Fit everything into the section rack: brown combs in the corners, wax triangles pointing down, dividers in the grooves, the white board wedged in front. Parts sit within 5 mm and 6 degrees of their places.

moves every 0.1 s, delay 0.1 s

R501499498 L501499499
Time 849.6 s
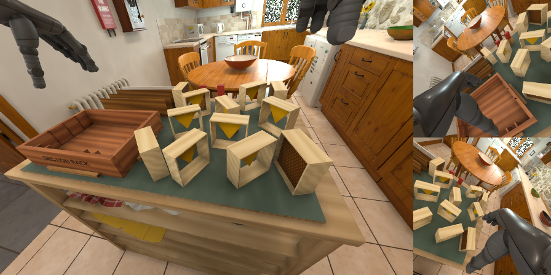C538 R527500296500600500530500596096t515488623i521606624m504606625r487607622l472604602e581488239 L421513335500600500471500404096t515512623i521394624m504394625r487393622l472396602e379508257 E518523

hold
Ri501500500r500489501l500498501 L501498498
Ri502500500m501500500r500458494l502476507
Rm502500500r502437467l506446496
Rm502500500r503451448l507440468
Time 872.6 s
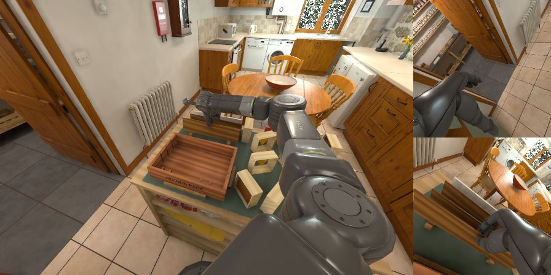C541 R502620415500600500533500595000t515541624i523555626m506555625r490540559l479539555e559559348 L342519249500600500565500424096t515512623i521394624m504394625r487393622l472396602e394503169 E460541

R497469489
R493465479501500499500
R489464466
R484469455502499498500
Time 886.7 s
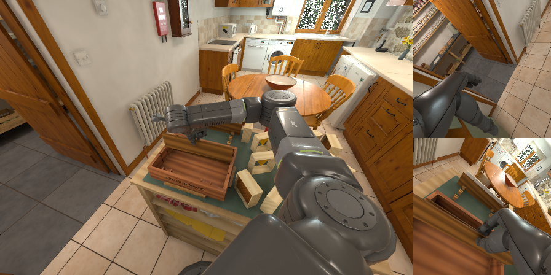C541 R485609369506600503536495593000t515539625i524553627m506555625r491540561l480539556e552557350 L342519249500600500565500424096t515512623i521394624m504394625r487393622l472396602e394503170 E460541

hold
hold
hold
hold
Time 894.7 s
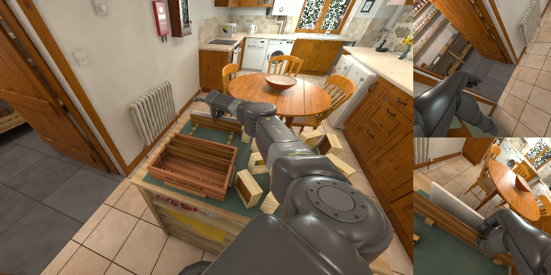C541 R511630441500600500533500595001t515538625i524554626m506554626r490540566l479539560e541566349 L342519249500600500565500424096t515512623i521394624m504394625r487393622l472396602e394503169 E460541

Rt501508497i499498498m500498498r500500498l500501498
Rr500500497l501500497
Rt501508497i499495498m500495498r500500497l501500497
Ri499495499r500500497l501500497
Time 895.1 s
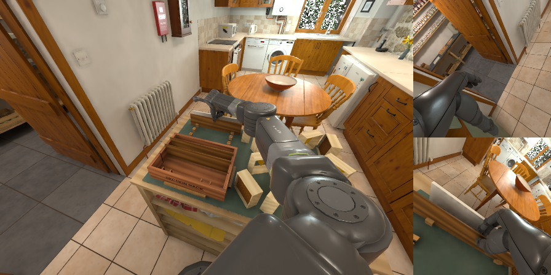C542 R511630441500600500533500595000t515539624i524554625m506554625r490540564l479539558e541566349 L342519249500600500565500424096t515512623i521394624m504394625r487393622l472396602e394503169 E460541

Rr500500497
Rr500500497l500500498
hold
Rr500501498l501500501
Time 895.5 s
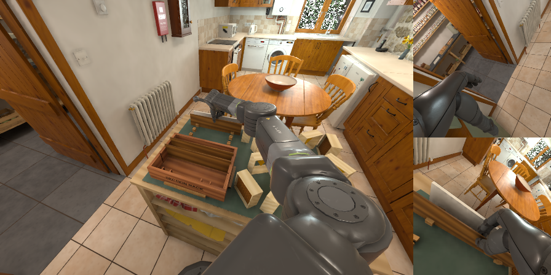C542 R511630441500600500533500595000t515538624i524552626m507553625r490540559l479539555e541566349 L342519249500600500565500424096t515512623i521394624m504394625r487393622l472396602e394503169 E460541

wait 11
R500498499
hold
hold
R500491498
R500484498
R501477499e505486502
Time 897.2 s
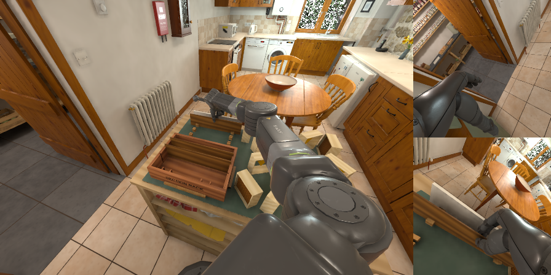C542 R511628441500600500533500595000t515538624i524552626m507553625r490541559l479539555e542566349 L342519249500600500565500424096t515512623i521394624m504394625r487393622l472396602e394503169 E460541

R501475499
R501482499
R500492499
hold
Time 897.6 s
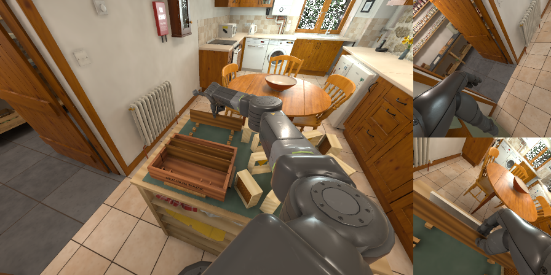C541 R511621441500600500533500595000t515538624i524553626m507553625r490541559l479539555e544561350 L342519249500600500565500424096t515512623i521394624m504394625r487393622l472396602e394503169 E460541

hold
hold
R501490499
R501481499
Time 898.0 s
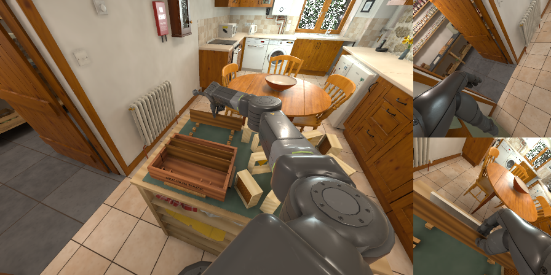C542 R511621441500600500533500595000t515538624i524553626m507553625r490541559l479539555e544561350 L342519249500600500565500424096t515512623i521394624m504394625r487393622l472396602e394503169 E460541

R501469499
R500461498
R500450499
R499445496
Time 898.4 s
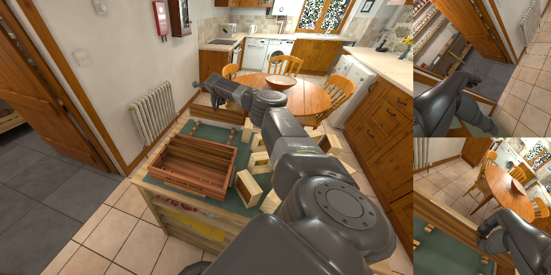C542 R511606441500600500533500594000t515538624i524553626m507552625r490541559l479539555e546555350 L342519249500600500565500424096t515512623i521394624m504394625r487393622l472396602e394503169 E460541

R493456479500500499500
R487470461
R483483447501500499500
R481489440
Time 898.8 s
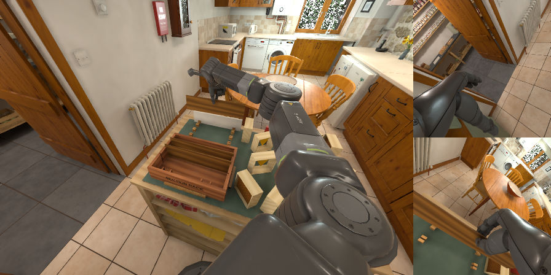C541 R506592428501600501533499594000t515538624i524553626m507553625r490541559l479539555e555550349 L342519249500600500565500424096t515512623i521394624m504394625r487393622l472396602e394503169 E460541

R478495435501499499500
R477499434e515498497
R476501433500500499500e508498498
R476503433500500499500e501499500
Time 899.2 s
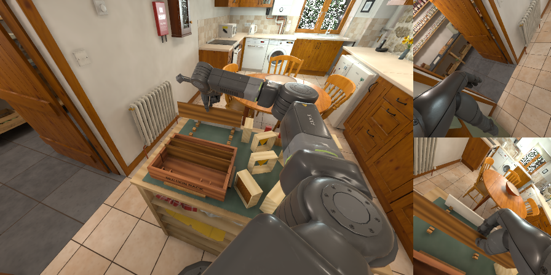C541 R497591403502600503532496595000t515538624i524553626m507553625r490541559l479539555e562550347 L342519249500600500565500424096t515512623i521394624m504394625r487393622l472396602e394503170 E460541

R477506434500500499500e494501502
R478508434500500499500
R478511435500500499500
R478515438500500499500e476501506
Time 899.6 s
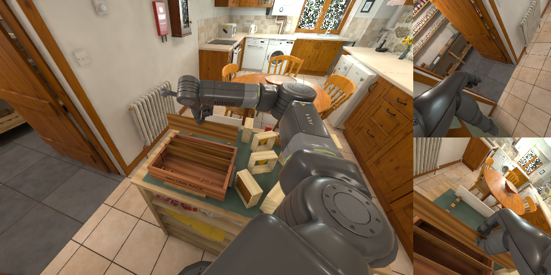C541 R490593380503600505532495595000t515538624i524553626m507553625r490541559l479539555e560550348 L342519249500600500565500424096t515512623i521394624m504394625r487393622l472396602e394503170 E460541

R481519445500500499500e474493506
R485521455e475488504 Le501499499
R489523468e480490503
R494523480e483493501
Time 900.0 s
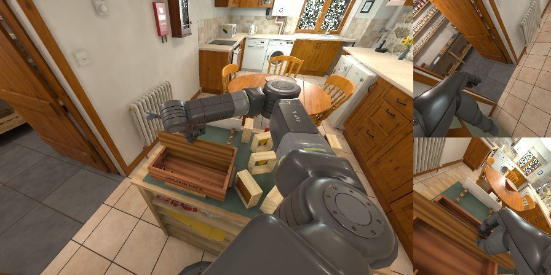C541 R482602359504600506532493595000t515538624i524553626m507553625r490541559l479539555e549548350 L342520249500600500565500424096t515512623i521394624m504394625r487393622l472396602e395503170 E460541

R498516490500500500500e491495501
hold
hold
R501501500
